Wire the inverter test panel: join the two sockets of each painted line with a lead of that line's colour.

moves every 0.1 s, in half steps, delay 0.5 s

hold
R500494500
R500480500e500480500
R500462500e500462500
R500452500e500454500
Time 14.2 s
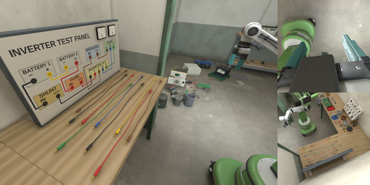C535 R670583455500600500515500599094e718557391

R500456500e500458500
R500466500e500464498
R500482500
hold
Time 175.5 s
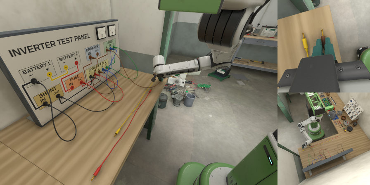C535 R550623475524582552590500457010e614556415

R412444479500462500500e469468537
R414446479500462500500e469466535
R418446479500462500500e469466533
R420450481500462500500e469466531
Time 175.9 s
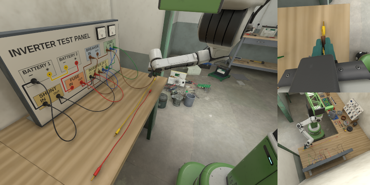C535 R533611471510582556598500482010e609549422

R420452481500462500500e466468529
R420454481500462500500e464464529
R418458481498462500500e462464527
R418460483498462500500e460464525
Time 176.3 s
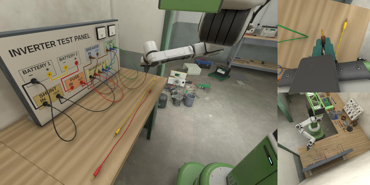C535 R515599466495582557600500509010e603542430

R416460483500462502500e458466524
R414462481500462502500e454464524
R412464483500462500500
R410464484500462500500
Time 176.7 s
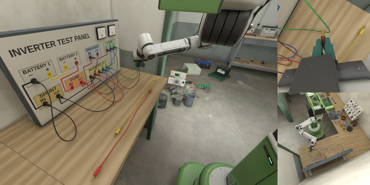C535 R498590462479582553593500537010e595535436

R408466484500462502500
R406466486500462502500e441464515
R406470486500462500500e437460513
R409472488500464500500e433468510
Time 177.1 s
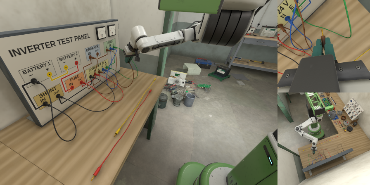C535 R479582458465582545579500561010e584527441

R423478489500468500500e446478505
R439484493500474502500e458478504
R460494497500482502500e470486503
R476500500500490500500e484500499
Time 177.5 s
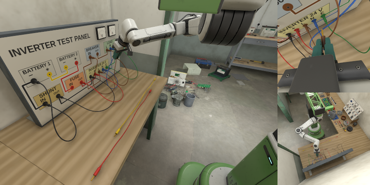C535 R459575455454582534559500581010e571520445

R490496501500494500500e494498501
hold
hold
hold
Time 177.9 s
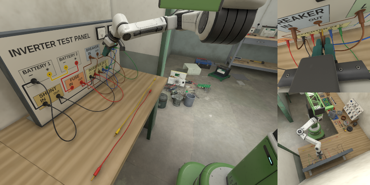C535 R446572454448582524543500590010e562516445

hold
hold
hold
R494500503
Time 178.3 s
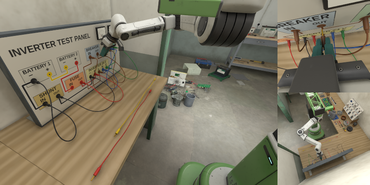C535 R444572454447582523540500592010e561516445

R488500505
R485500507
R483498508
R483498508
R485498507
